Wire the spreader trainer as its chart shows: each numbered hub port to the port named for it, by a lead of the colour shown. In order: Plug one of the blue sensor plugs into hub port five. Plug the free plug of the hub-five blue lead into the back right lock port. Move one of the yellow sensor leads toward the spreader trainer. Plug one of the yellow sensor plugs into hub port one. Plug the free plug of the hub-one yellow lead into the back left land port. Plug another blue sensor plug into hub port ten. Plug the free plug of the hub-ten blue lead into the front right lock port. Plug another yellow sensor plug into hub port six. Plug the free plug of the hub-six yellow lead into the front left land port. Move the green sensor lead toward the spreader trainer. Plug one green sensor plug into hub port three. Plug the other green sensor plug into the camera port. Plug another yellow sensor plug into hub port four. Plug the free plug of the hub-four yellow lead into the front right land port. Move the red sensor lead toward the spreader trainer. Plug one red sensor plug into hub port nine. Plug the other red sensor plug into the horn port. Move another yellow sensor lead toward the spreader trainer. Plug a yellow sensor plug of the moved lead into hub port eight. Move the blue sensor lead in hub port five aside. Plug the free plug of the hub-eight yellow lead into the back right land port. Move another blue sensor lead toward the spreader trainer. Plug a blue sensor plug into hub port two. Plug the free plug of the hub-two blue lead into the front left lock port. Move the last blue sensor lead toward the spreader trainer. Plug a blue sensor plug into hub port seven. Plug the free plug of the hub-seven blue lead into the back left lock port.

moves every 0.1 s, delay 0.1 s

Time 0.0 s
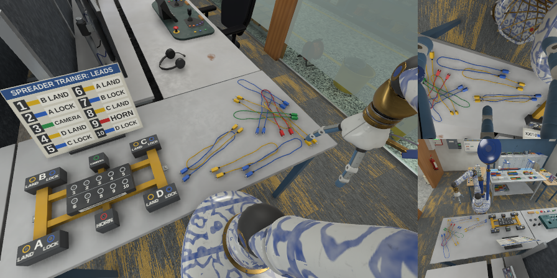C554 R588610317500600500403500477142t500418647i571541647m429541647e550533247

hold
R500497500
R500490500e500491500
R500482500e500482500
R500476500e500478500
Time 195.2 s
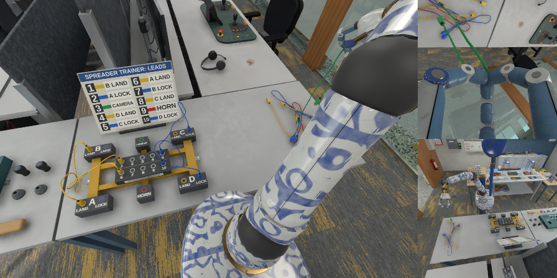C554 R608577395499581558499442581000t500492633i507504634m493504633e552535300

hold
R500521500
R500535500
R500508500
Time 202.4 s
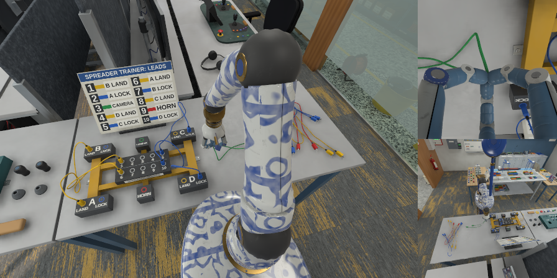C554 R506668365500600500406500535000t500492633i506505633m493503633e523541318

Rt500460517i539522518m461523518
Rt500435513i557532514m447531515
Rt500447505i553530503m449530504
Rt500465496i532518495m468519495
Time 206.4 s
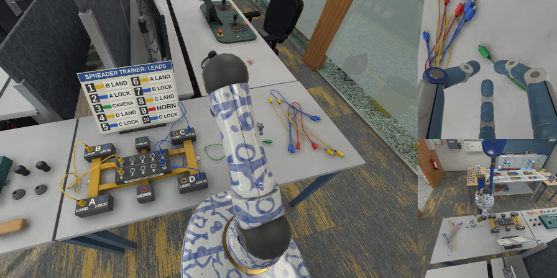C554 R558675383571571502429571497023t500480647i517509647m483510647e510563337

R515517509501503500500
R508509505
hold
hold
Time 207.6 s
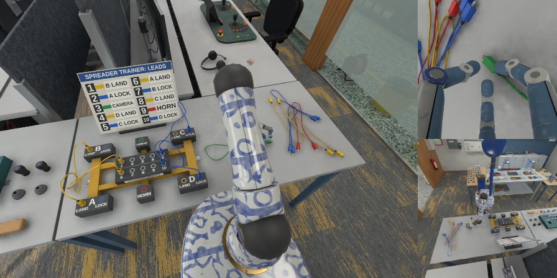C554 R572686387570571499429570501023t500480647i517509647m483510647e516573345

R504510500
R502508500500500500500
R501505500i500501500
R501504500
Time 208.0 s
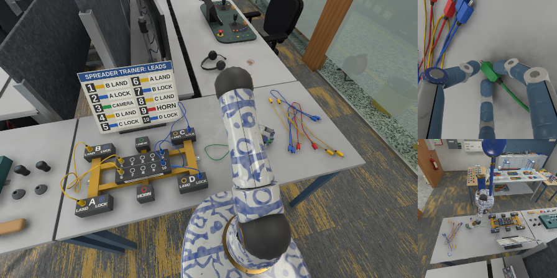C554 R574689387571571499429571501022t500480647i517507646m483508646e516576347

Ri501504501m499504501
Ri501505501m499505501
Rt500503500i498503501m502503501
Rt500505500i496502501m503501501
Rt500505500i496501501
Rt500505500i496501501m504501501
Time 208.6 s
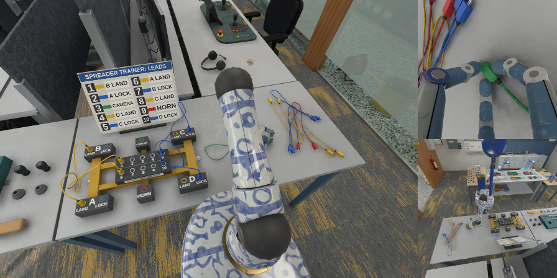C554 R574690387570571499429570501017t500483647i516506646m485506646e516576347

Rt500505500i496501501m504501501
Rt500505500i500503501m500503501
Rt500502499i499503500m501502500
Rt500505497i493499497m507499497
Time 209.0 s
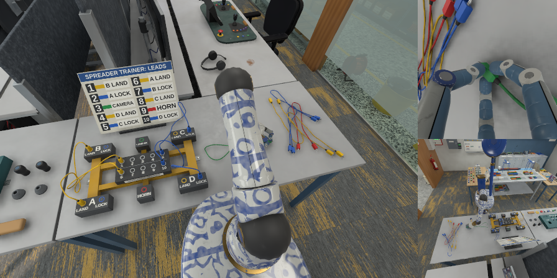C554 R574690387571571499429571501011t500488647i513505646m487505646e516576347

Rt500508495i487496494m513496494
Rt500511494i484494491m516494491
R500500499
R500493499
R500485500
R500480500t500506497i484494491m516494491
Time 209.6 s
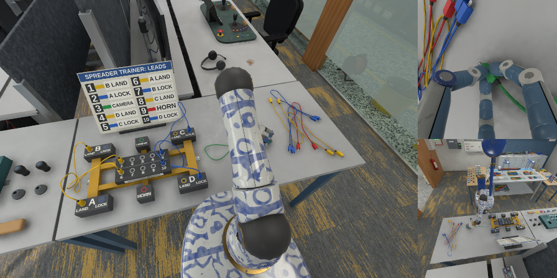C554 R574689387571571499429571501006t500492644i512504645m488504645e516575347

R500479500
R500480500
R500483500i484495491
R500490500
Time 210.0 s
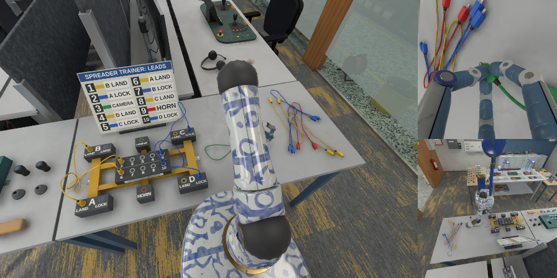C554 R574680387570571499429570501006t500492644i512504645m488504645e517569343

hold
hold
Rt500505498i483495491m517495491
R500498500
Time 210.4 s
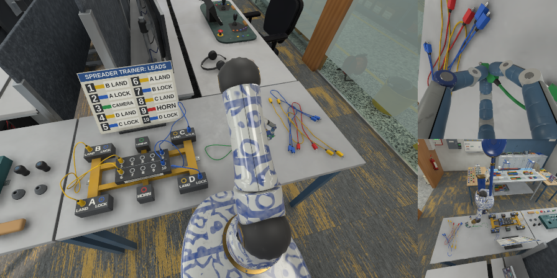C554 R574678387570571499429570501006t500492644i512504645m488504645e518567342

R496487499503502503500
R491474497506503506500m517495491
R487462495508505509500
R484454495509507511500
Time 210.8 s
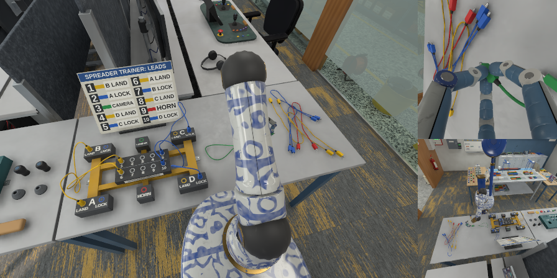C554 R571670386566575502425566507006t500493645i512504646m488505646e519561338

R482450495509508513500i482495491
R482448495509508514500m518495491
R483448496507509514500t500504498
R483448496506509514500i482496490
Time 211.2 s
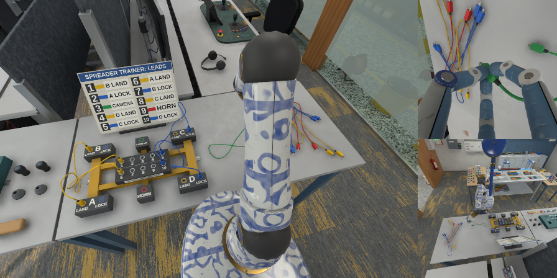C554 R563649384551585507416549524006t500493645i512504646m488505646e525544322

R484448496506510514500m518496490
R485447496506510514500
R487446497506510515500
R488446497506509515500
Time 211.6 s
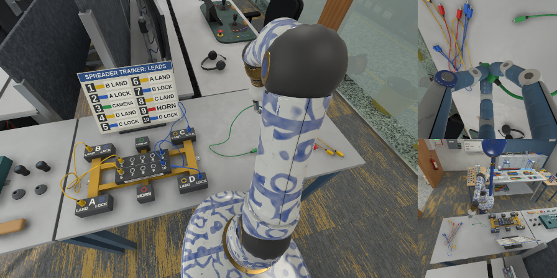C554 R556627382535593509413528541006t500493645i512505646m488505646e530534305

R489446497506509515500
R490447497506510514500t500503498
R492447498506510515500
R494448498506509515500
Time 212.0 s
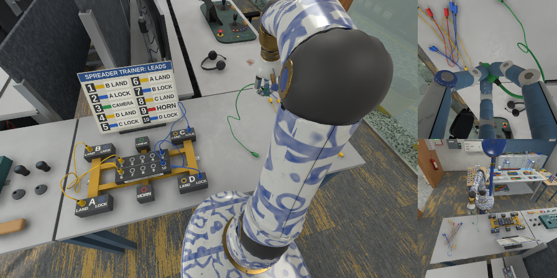C554 R551604381516597515416505554006t500493645i512505646m488505646e532530293

R495448499506509516500t500503499
R495449498506509516500
R495449499505509516500
R496449499505508516500
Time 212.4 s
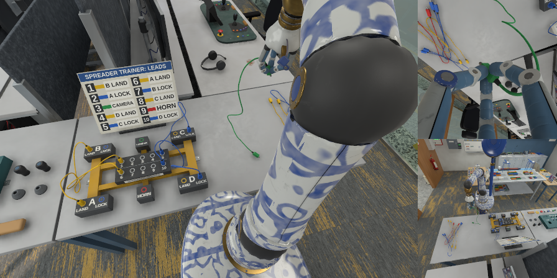C554 R548582380497597524426482565006t500492645i512505646m488505646e533529287

R497449499505508516500m519496490
R497449498505508517500t500502499i482497490
R496452498507508515500
R496455499509509513500
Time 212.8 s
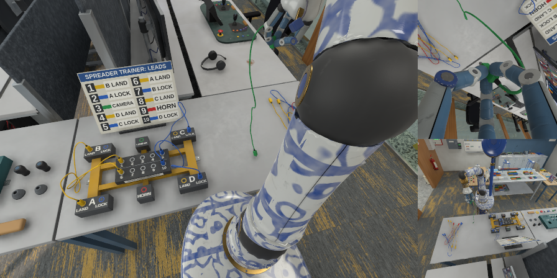C554 R546560380478592533441461571006t500492645i512505646m488505646e534529286

R496459498509508511500
R497466498507506509500
R498478499506504506500
R498487500505502503500i481497490m519496489
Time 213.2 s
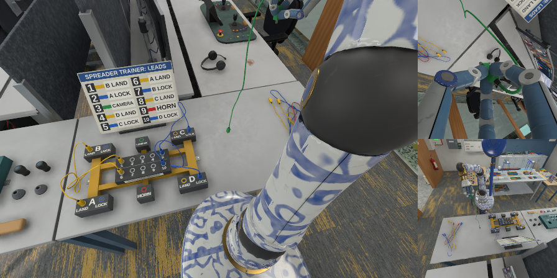C554 R544544379470584546456445571006t500492645i512505646m488505646e535528284

R499493500503501501500
hold
Rm519497489
hold
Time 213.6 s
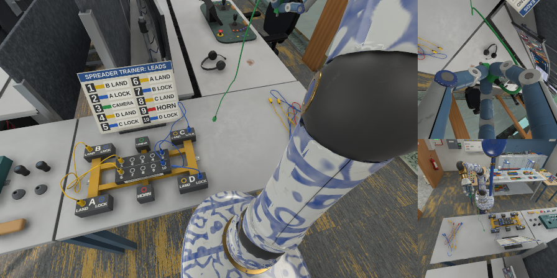C554 R544542379470582549457442570006t500492645i512505646m488505646e535528282

hold
hold
hold
hold
